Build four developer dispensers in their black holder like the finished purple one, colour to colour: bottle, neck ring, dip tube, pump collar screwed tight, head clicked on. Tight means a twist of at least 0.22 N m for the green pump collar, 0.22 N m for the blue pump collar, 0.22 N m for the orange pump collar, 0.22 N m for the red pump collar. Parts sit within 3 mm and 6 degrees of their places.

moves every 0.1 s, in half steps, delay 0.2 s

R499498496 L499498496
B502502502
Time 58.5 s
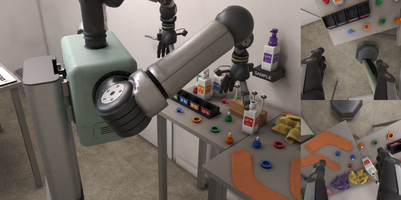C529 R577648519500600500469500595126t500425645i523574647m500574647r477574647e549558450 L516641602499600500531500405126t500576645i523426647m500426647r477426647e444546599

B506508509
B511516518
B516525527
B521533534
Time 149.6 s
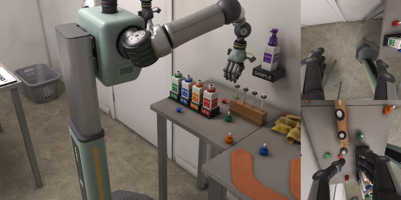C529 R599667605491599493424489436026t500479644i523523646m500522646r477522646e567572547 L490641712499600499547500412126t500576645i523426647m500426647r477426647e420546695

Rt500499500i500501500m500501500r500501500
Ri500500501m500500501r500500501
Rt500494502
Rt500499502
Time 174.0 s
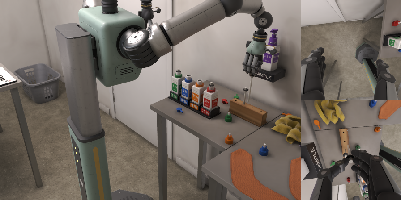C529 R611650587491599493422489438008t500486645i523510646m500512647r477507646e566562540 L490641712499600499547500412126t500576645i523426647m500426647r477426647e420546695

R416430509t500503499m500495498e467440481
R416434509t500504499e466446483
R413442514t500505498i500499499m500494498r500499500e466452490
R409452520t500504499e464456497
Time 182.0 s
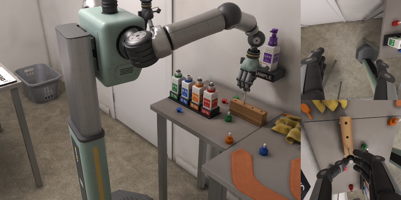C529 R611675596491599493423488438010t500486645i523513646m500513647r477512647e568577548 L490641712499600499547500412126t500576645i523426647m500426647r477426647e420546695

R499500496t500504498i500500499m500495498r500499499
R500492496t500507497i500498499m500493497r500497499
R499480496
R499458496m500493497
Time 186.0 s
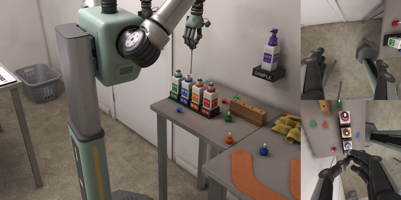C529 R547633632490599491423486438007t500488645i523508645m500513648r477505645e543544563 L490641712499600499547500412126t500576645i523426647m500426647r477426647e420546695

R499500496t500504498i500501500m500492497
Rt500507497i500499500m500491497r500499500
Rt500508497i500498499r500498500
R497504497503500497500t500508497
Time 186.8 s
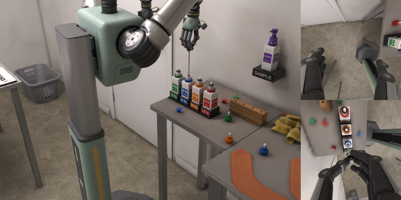C529 R545636633492600494422490438007t500488645i523507645m500513648r477505645e544545563 L490641712499600499547500412126t500576645i523426647m500426647r477426647e420546695

R499550498i500501500r500501500
R499568498
R499580496t500504499
R499584496
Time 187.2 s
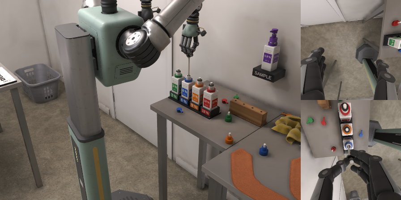C529 R545645633493600494422491438007t500488645i523508645m500513648r477505645e548549563 L490641711499600499547500412126t500576645i523426647m500426647r477426647e420546695

R499584496t500505498m500490496
R499570496
R499550496m500492497
R499532496t500505498e502516510
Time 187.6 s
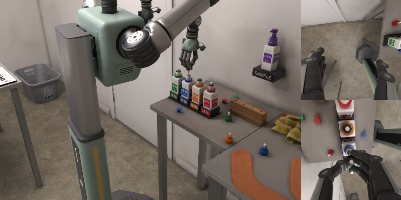C529 R545664633493600494422491438007t500488645i523508645m500513648r477506645e552560567 L490641712499600499547500412126t500576645i523426647m500426647r477426647e420546695

R499522496
R499512496t500502499m500496498
Rt500499500m500499500
R499502496i500501500m500501500r500501500
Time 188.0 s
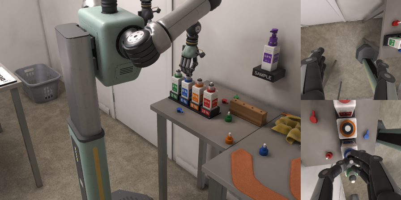C529 R545671633493600494422491437007t500488645i523508645m500513648r477506645e554564569 L490641712499600499547500412126t500576645i523426647m500426647r477426647e420546695

Rt500499500
Rt500499500i500502500m500502500r500502500
Rt500498500i500502500r500502500
Rt500494500i500506500m500506500r500506500
Rt500490500i500510501m500508500r500511501
Rt500489500m500506499r500511501
Rt500490500m500502499
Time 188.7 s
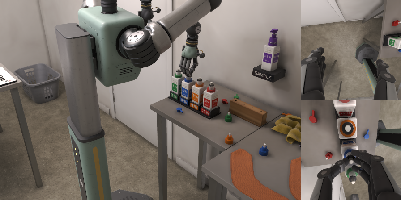C529 R545671633493600495422491438012t500486645i523511645m500516647r477509645e554565569 L490641712499600499547500412126t500576645i523426647m500426647r477426647e420546695

Rt500498500i500502501
Rt500501500
Rt500503500
R499498498
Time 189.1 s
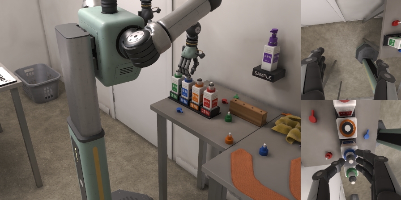C529 R545671633493600494422491437027t500476645i523520646m500520646r477519646e554565569 L490641712499600499547500412126t500576645i523426647m500426647r477426647e420546695

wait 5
R501498497
hold
hold
R499498496
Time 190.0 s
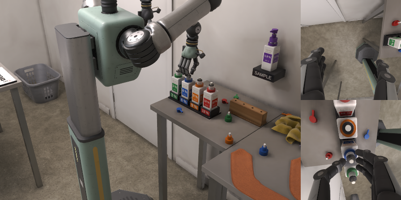C529 R546671633493600495422491437025t500478645i523520647m500520646r477519646e554565569 L490641712499600499547500412126t500576645i523426647m500426647r477426647e420546695

hold
R500490496
R502478493
R510470477t500496500i500504500m500503500r500504500
R527468449502498499500t500493500i500508500m500507500r500508500
R541472424502496499500t500490500i500511500m500510500r500511500
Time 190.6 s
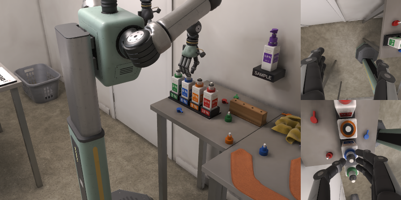C529 R546669633493600494422491438025t500478645i523520647m500520646r477519646e554563568 L490641712499600499547500412126t500576645i523426647m500426647r477426647e420546695

R550480408502496499500t500491500i500509500m500509500r500510500
R551488405501496497500i500506500r500506500e523480420
R553494404501496497500t500496500e518482420
R551496410
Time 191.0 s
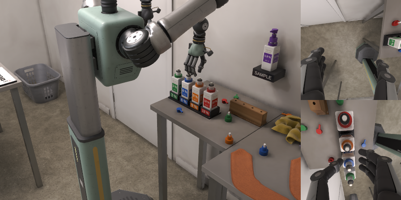C529 R554664619494600496424493436041t500470645i523529647m500529646r477529646e559558553 L490641711499600499547500412126t500576645i523426647m500426647r477426647e420546695

R551498410500496500500
R552502407499496498500e518508418
R553504404501496497500e519524411
R553508404501496497500e522538406
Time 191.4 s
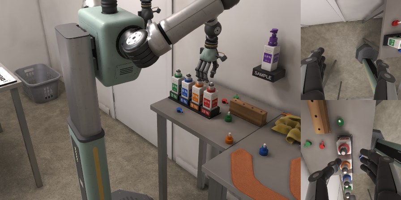C529 R566663599495600497426494433047t500467645i523532647m500532646r477532646e563555534 L490641711499600499547500412126t500576645i523426647m500426647r477426647e420546695

R554514406501496497500e514536415
R551522410501496497500e508538422
R549530410500496500500e505544425
R549536410499496498500
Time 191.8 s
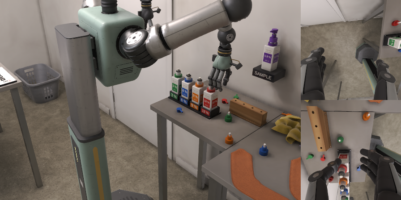C529 R578665578497600498428496431047t500466645i523532647m500532646r477532646e567561513 L490641711499600499547500412126t500576645i523426647m500426647r477426647e420546695

R550540412501496497500e498546434
R547544417e498550439
R547546417501498497500
R547548417501496497500e491542450
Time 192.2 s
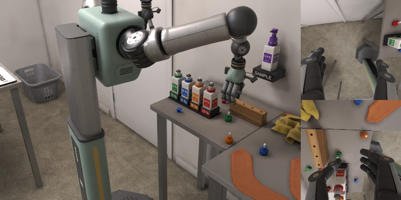C529 R588673559498600498430497429047t500466645i523532647m500532646r477532646e567571497 L490641711499600499547500412126t500576645i523426647m500426647r477426647e420546695

R547548417501496497500e490548452
R547546417501496497500e490550457
R546546418e487542462
R543546421501498497500e489532472
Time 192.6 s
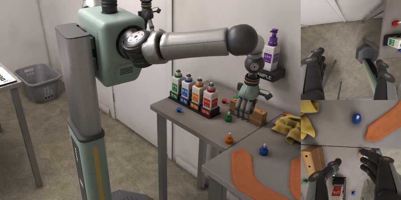C529 R599684541498600499432498427047t500466645i523532647m500532646r477532646e565581485 L490641711499600499547500412126t500576645i523426647m500426647r477426647e420546695

R541542424501496497500e491538478
R535532440e494528483
R522524457e497516493
R512510480
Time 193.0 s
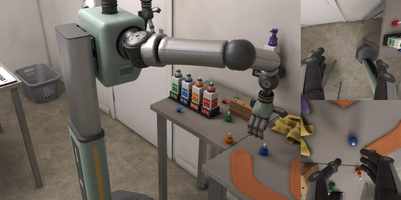C529 R609694524499600500434500425048t500466645i523532647m500532646r477532646e562590477 L490641711499600500547500412126t500576645i523426647m500426647r477426647e420546695

R503502492
hold
hold
hold
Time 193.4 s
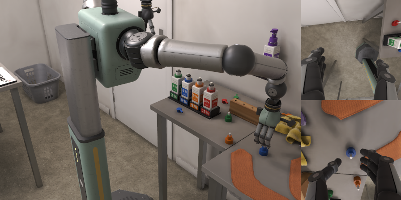C529 R613697518499600500434500425048t500466645i523532647m500532646r477532646e562592476 L490641711499600499547500412126t500576645i523426647m500426647r477426647e420547695

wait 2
R497498503
hold
R496498501
hold
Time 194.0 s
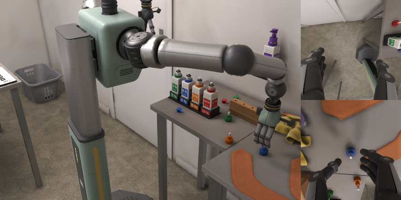C529 R613697518500600500434500425048t500466645i523532647m500532646r477532646e562592476 L490641711499600500547500412126t500576645i523426647m500426647r477426647e420547695

hold
R497512499
R497530499e507520506
R497552499e509536512
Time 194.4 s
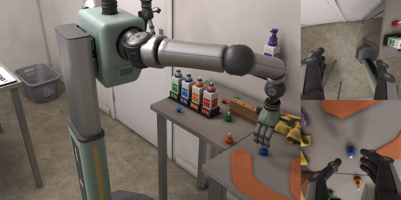C529 R612698518500600500434500425048t500466645i523532647m500532646r477532646e562592476 L490641711499600500547500412126t500576645i523426647m500426647r477426647e420547695

R497562499t500502500i500498500m500498500r500499500e512536515
R497552499t500505500i500495500m500495500r500495500e508524516
R498532501i500495500r500492500
R498512501t500505500i500495500m500495500r500495500
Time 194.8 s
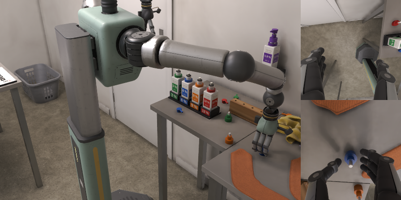C529 R612709518499600500434499425046t500467645i523531647m500531646r477531646e563598478 L490641711499600500547500412126t500576645i523426647m500426647r477426647e420546695

R497502499t500505500i500495500m500495500r500495500
Rt500505500i500495500m500495500r500496500
R497498499t500502500i500499500m500499500r500499500
Rt500509498i500496499m500496499r500496499
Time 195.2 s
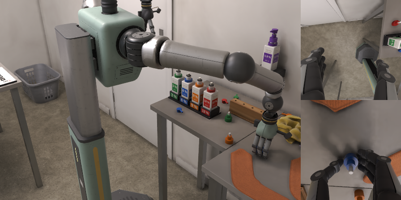C529 R612712518500600500434500425035t500473645i523525647m500525646r477525646e564600479 L490641711499600500547500412126t500576645i523426647m500426647r477426647e420546695

Rt500516495i500492498m500492498r500493498
Rt500521492i500490497m500489497r500490497
Rt500517494m500487497
R497492499t500513496i500495499m500486497r500495499
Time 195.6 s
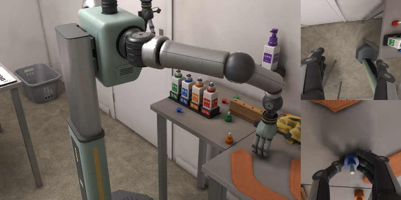C529 R612712518500600500434500425030t500478644i523519646m500526647r477519645e564600479 L490641711499600499547500412126t500576645i523426647m500426647r477426647e420546695

R497482499t500508498i500498500m500486497r500498500
R500468500t500504499i500501501m500488497r500501501
R497462499t500502499i500503501m500489497r500503501
R498466501t500501500i500504501m500490498r500504501
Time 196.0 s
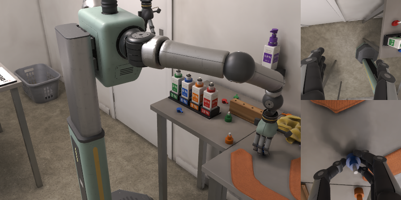C529 R612710518500600500434500425030t500481644i523515645m500528648r477514644e563599478 L490641711499600500547500412126t500576645i523426647m500426647r477426647e420546695

R497476499t500499500i500504501m500491498r500504501
R497486499i500503501m500492498r500503501
Rt500500501m500494499
Rt500502500m500493499
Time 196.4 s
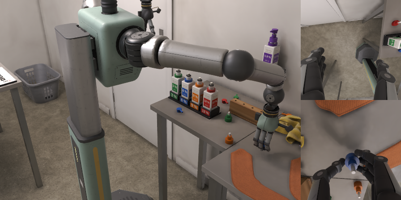C529 R612704518500600500434500425031t500477644i523518646m500526647r477518645e562596476 L490641711499600500547500412126t500576645i523426647m500426647r477426647e420546695

R498500501t500505499i500499500m500491498r500499500
Rt500505499m500494499
Rt500504499i500499500r500500501
R495494504500496500500t500503499i500501500m500495499
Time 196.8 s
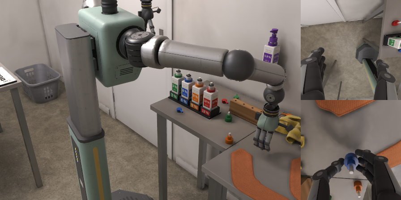C529 R612704518500600500434500425031t500476645i523519646m500524647r477519646e562596476 L490641711499600500547500412126t500576645i523426647m500426647r477426647e420546695

R491486514500492500500t500502499m500495499r500501500
R480474531499484498500i500502500r500501500
R466460552499472498500m500496499
R457448566500464500500
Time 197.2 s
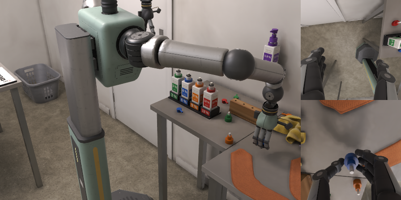C529 R611702520500600500437500422032t500475645i523519646m500525647r477519646e562596477 L490641711499600500547500412126t500576645i523426647m500426647r477426647e420546695

R455444573501462502500m500494498e513468527
R454442576500460500500t500504499i500499500r500499500e515466533
R452442574500460500500t500505499
R452442576500460500500t500506499i500498500m500493499
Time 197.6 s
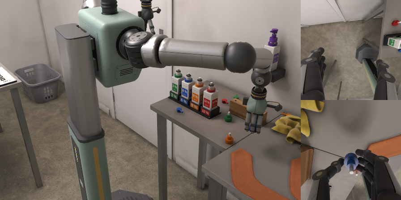C529 R602691535500600500460500408031t500475645i523520646m500524647r477520646e563591479 L490641711499600499547500412126t500576645i523426647m500426647r477426647e420547695

R453444574501460502500
R452442576501458502500t500505499m500494499e515450556
R452444576500460500500t500503499i500501500m500494499e513444561
R452446576500460500500t500502499m500495498r500501500
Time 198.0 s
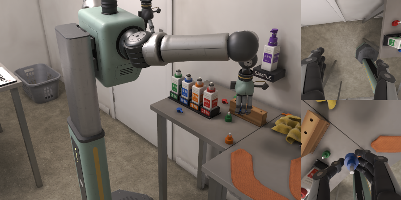C529 R592678552500600500491500400031t500476645i523519646m500525647r477519646e566585486 L490641711499600500547500412126t500576645i523426647m500426647r477426647e420547695

R449450580501458502500e508454565
R449458580501456502500m500495499e503446576
R450464581500456500500t500502500i500501500m500496499e502456578
R447472585500454500500t500504499i500499500m500494499e502470583
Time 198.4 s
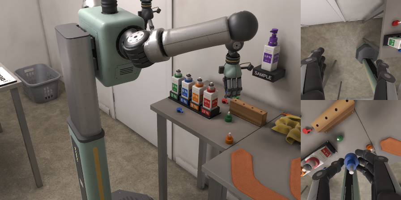C529 R582667570500600500523500403031t500475645i523520646m500525647r477519646e569573500 L490641711499600500547500412126t500576645i523426647m500426647r477426647e420546695

R446480587500454500500r500499500
R445486590501452502500i500499500
R446492587501452502500m500495499
R445498585502454499500t500503499i500501500
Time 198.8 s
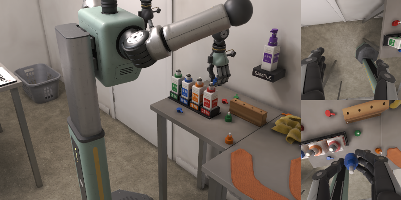C529 R571662590500600499555499417031t500475645i523519646m500524647r477519646e569565518 L490641711499600500547500412126t500576645i523426647m500426647r477426647e420546695

R444500588502452499500r500501500
R445500590502452499500t500502500m500496499e475492597
R448504587500454500500e469492593
R447508585501454502500m500495499
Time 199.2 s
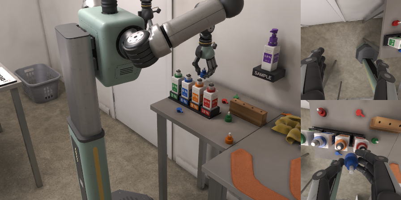C529 R559662610500600499581500442031t500475645i523520646m500525647r477519646e566563538 L490641712499600499547500412126t500576645i523426647m500426647r477426647e420546695

R451514579503456501500t500503499
R461512560502466499500
R474508538502476499500m500496499
R486504518502488499500
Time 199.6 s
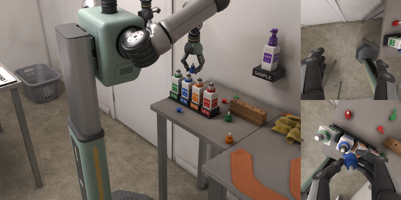C529 R548664629500600500596500472032t500475645i523520646m500524647r477520646e559563558 L490641712499600499547500412126t500576645i523426647m500426647r477426647e420546695

R495502504
R497500499501498502500m500495499
Rt500504499m500494499
R499498498
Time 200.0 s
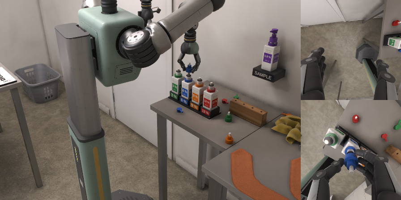C529 R545665633500600500598500480032t500475645i523520646m500524647r477520646e556564564 L490641711499600499547500412126t500576645i523426647m500426647r477426647e420546695

hold
Rm500495499
Rt500503499
hold
R500498494
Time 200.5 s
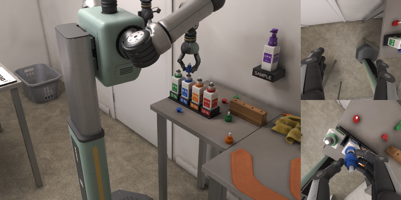C529 R545665633499600500598501481031t500475645i523520646m500524647r477520646e556564564 L490641712499600499547500412126t500576645i523426647m500426647r477426647e420546695

R502498493
hold
Rt500504499m500494498
hold
R497500497
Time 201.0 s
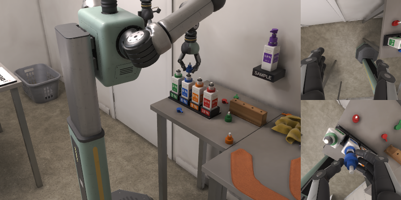C529 R546665632499600500598501481031t500475645i523520646m500524647r477520646e556564564 L490641711499600499547500412126t500576645i523426647m500426647r477426647e420546695

R497506497i500499500r500499500
R497512497t500505499
R499518496
R499520496
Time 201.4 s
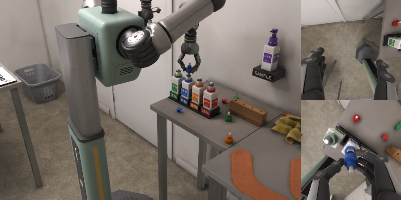C529 R545666633499600500598501481031t500475645i523520646m500524647r477520646e557564564 L490641712499600499547500412126t500576645i523426647m500426647r477426647e420546695

R497518497t500504499m500495499
R497516499t500503500i500501500r500501500
R499514498501500497500t500502500
R499510498m500496499
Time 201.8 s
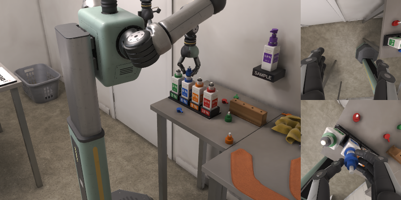C529 R545670632499600500598501481031t500476645i523519646m500524647r477519646e557567565 L490641712499600499547500412126t500576645i523426647m500426647r477426647e420546695

R499506496
hold
Ri500501500
Rt500502499
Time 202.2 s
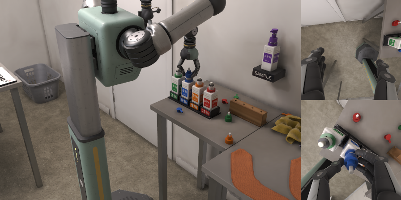C529 R545673633501600500598499481032t500475646i523520646m500524647r477520646e557568566 L490641712499600499547500412126t500576645i523426647m500426647r477426647e420546695

Rr500501500
hold
Rt500503499m500496499
Rt500506499i500498500m500494499r500498500
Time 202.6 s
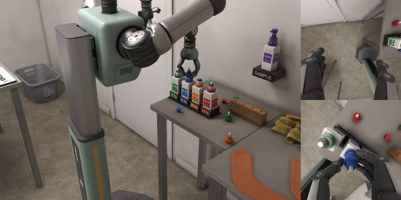C529 R545673633501600500598499481032t500475645i523521646m500524647r477520646e557568566 L490641711499600499547500412126t500576645i523426647m500426647r477426647e420546695

Rt500508497i500497499m500493498r500497499
Rt500509497
Rt500507499i500499500m500494499
Rt500504499m500494499
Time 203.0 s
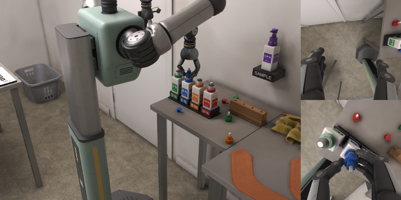C529 R545673633501600500598499481031t500476645i523519646m500524647r477519646e557568566 L490641712499600499547500412126t500576645i523426647m500426647r477426647e420546695

Rr500501500
Rt500503499i500501500m500494499
R499500496501506502500t500502499m500495499
R499500496501530502500
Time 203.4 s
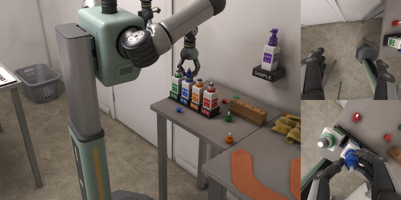C529 R545673633501600500598499481031t500476645i523519646m500525647r477518646e557568566 L490641712499600499547500412126t500576645i523426647m500426647r477426647e420546695

R499500498500556500500i500501500r500501500
R497498499500584500500t500504499m500494498
R497498497500606500500t500506498i500499500m500492498r500499500
R497500497500612500500t500508498i500497500r500498500
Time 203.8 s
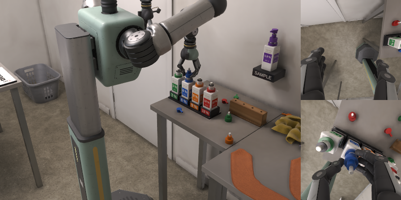C529 R545673633500600500592500460032t500475645i523519646m500525647r477519646e558570566 L490641711499600499547500412126t500576645i523426647m500426647r477426647e420546695

R499500498500612500500t500509497m500491498r500497499e501510504
R499498498500616500500e498502505
R497498499500614500500t500507499m500493499r500499500e497498503
R497500499501616502500t500505499i500501500r500501501e499500503
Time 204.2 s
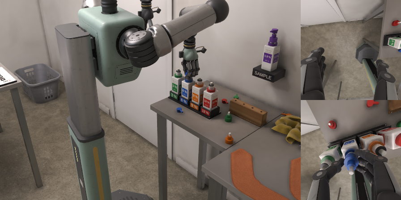C529 R545673633500600500532500405031t500476645i523518646m500524647r477518646e560575565 L490641711499600499547500412126t500576645i523426647m500426647r477426647e420546695

R499500498500614500500t500503500i500502500m500494499r500502501e497498503
R499500498500616500500e499502503
R499500498500616500500t500502500m500494499e499502503
R499500498500616500500i500502501m500495499r500502501e500506504
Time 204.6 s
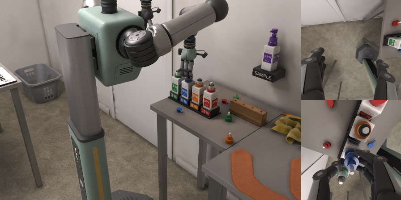C529 R545673633500600500450500414031t500477645i523518646m500525647r477518646e560574565 L490641711499600499547500412126t500576645i523426647m500426647r477426647e420546695

R499500498500614500500t500502499e498502505
R499500498500616500500e501506502
R499500496500614500500t500502499i500501500m500496499r500501500e499502503
R499500496501616502500e501506502
